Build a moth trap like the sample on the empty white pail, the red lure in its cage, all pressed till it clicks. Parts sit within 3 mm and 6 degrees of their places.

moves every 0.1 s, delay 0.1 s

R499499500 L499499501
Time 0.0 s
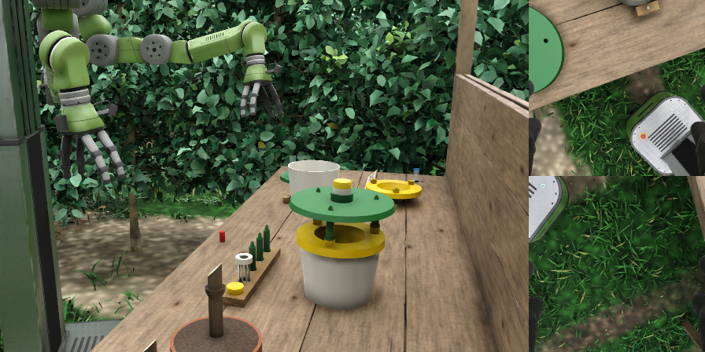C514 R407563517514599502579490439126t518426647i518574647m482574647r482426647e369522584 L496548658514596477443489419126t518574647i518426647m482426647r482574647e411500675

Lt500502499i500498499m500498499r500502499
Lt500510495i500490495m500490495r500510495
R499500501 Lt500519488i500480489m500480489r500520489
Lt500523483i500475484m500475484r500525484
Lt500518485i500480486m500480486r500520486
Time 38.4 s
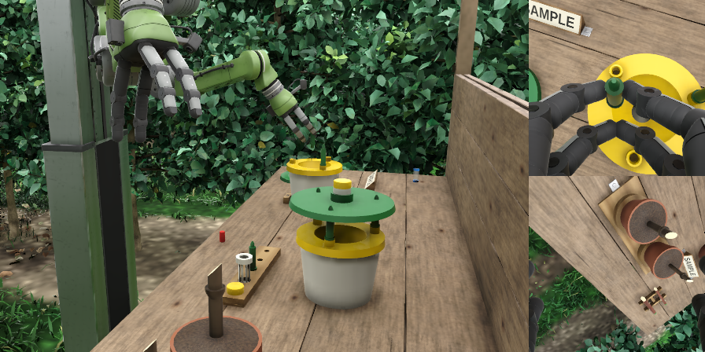C514 R463521424513593465566466433126t518426647i518574647m482574647r482426647e431504507 L529559622561579507508502400007t519510646i518486646m482495645r482505645e422524650

Li499528486
Li499528486
L501500502i499528486
L506501502i499528486
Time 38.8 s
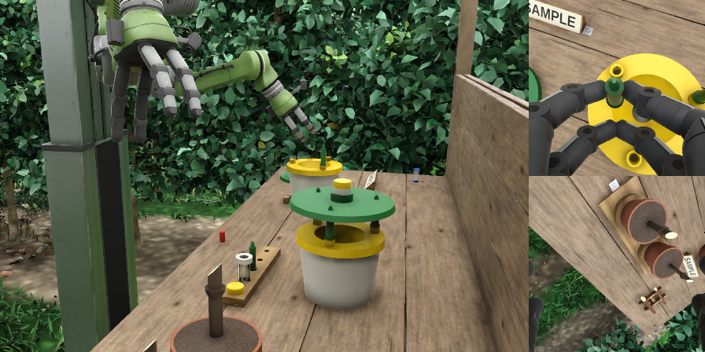C514 R463521424513593465566466433126t518426647i518574647m482574647r482426647e431504507 L529559622561579507509502400007t519510646i518486646m482495645r482505645e422524649

L512503502i499528486
L519505503i499528486
L524506503499500499500i499528486
L520508503i499528486
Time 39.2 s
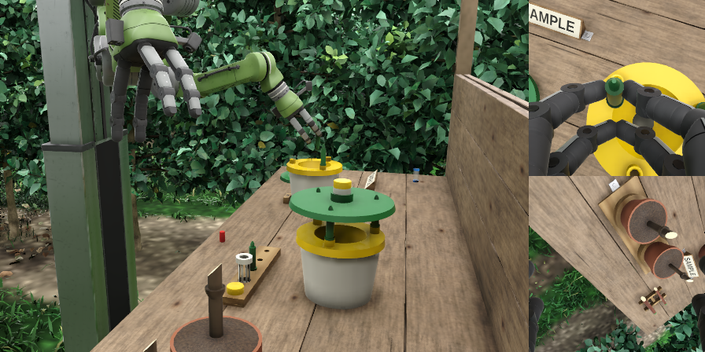C514 R463521424513593465566466433126t518426647i518574647m482574647r482426647e431504507 L536561623561579507509502400007t519510646i518486646m482495645r482505645e428525646

L513510502i499528486
L505512502i499528486
L500511501i499528486
L499510501i499528486
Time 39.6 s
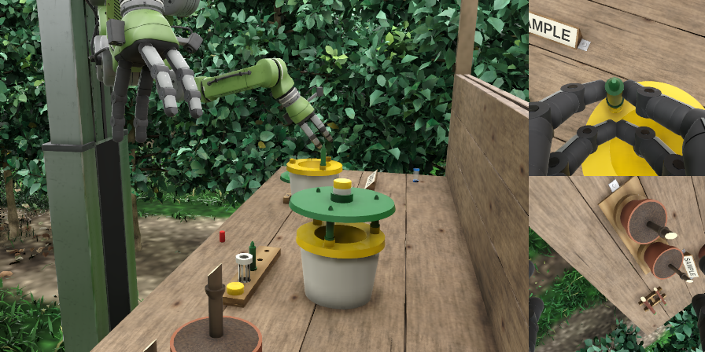C514 R463521424513593465566466433126t518426647i518574647m482574647r482426647e431504507 L541565623561579507509501400007t519510646i518486646m482495645r482505645e431526645

L499509501i499528486
L499506501i499528486
Li499528486
Li499528486
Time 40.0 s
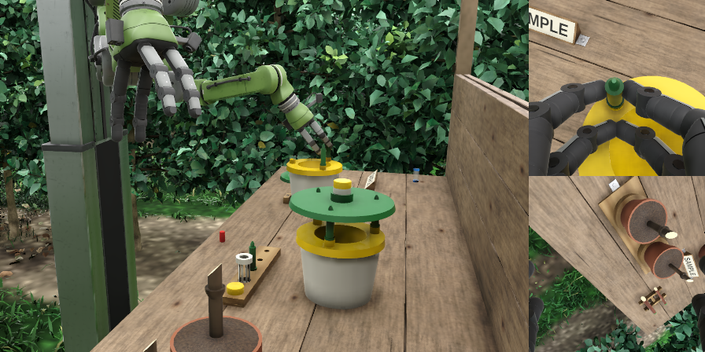C514 R463521424513593465566466433126t518426647i518574647m482574647r482426647e431504507 L541569623562578507509501400007t519509646i518486646m482495645r482505645e430527646

Li499528486
Lt500478488i499533481m500529481r500470481
Lt500466477i499547464m500543463r500457463
Lt499462471i499552455m500547454r500453453
